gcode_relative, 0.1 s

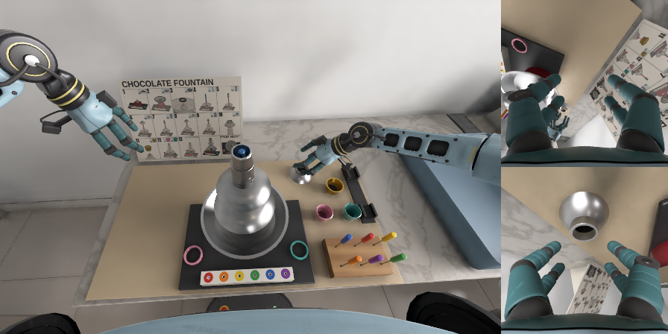R 547 -210 89, 29 50 -82, -87 50 0, 64, tips 19 -40 131, 19 40 131, -19 40 131, -19 -40 132. L 483 279 279, 11 -23 -97, 91 42 0, 65, tips 18 40 131, 19 -41 131, -19 -40 131, -19 40 131. Base. Head -3 54. Camera 127 -3 642, 59 -3 -81, -5 -100 0

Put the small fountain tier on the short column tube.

T1 G91 G1 X1.2 Y1.7 Z-7.2 A0.0 B0.0 C0.0 S64.4
